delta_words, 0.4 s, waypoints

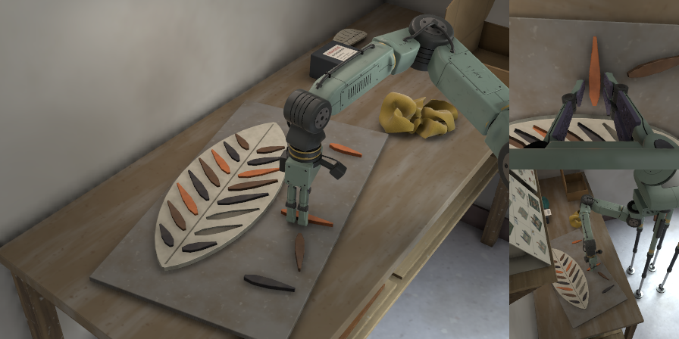R 104 882 1009, 0 100 0, -38 0 -93, 32. Base. Camera 917, 0 61 79, 100 -1 0

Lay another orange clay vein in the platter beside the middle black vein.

R right 0 close 4 B500500500
